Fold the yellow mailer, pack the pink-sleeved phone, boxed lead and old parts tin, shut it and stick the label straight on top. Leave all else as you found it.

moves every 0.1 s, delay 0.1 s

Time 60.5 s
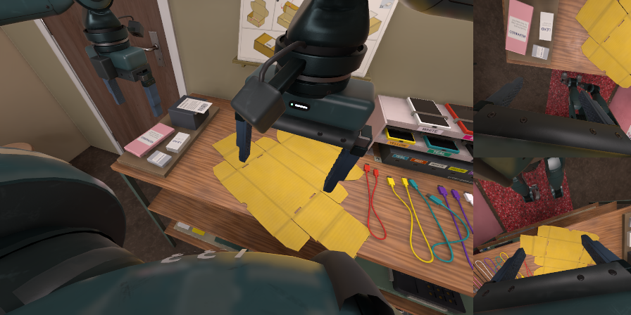C547 R514554293499600500411500546110e585511271 L440563349500600500589500454110e385516299 E526546

B500518516
B499523521
B499525522
B500522519
B500515513
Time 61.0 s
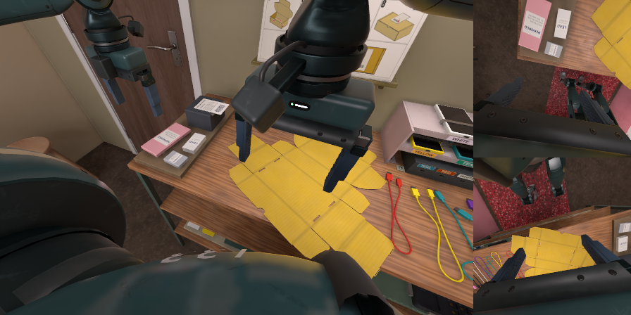C547 R514554293500600500411500546110e585511271 L440564349500600500589500454110e385516299 E526546

B500506506
hold
hold
hold
hold
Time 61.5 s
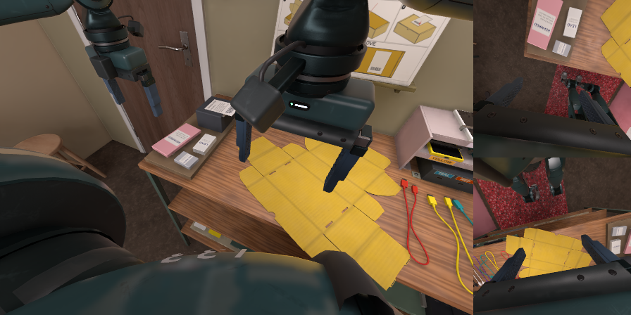C547 R514554293499600500411500546110e584511271 L440563349500600500589500454110e384516299 E526546

hold
hold
hold
E492499
E470498
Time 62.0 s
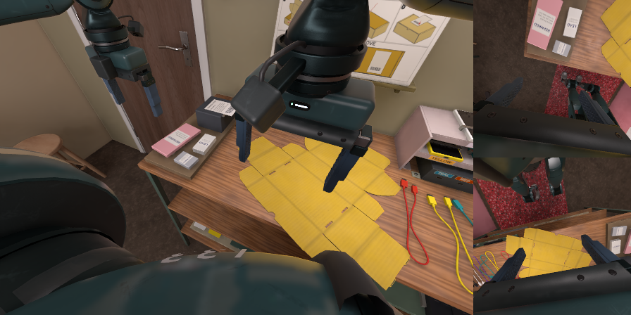C547 R514554293499600500411500546110e585511271 L440563349500600500589500454110e385516299 E526546

E444496
E431494
E440495
hold
hold
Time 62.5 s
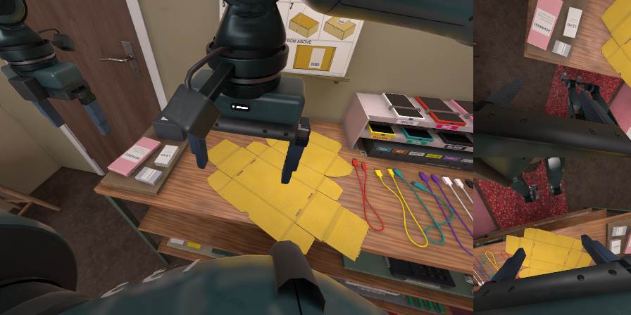C545 R497554295500600500402500522110e571512292 L411564331500600500598500478110e371516268 E511545

hold
hold
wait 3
L500501500
L498505500500502500500
L494514500501506501500
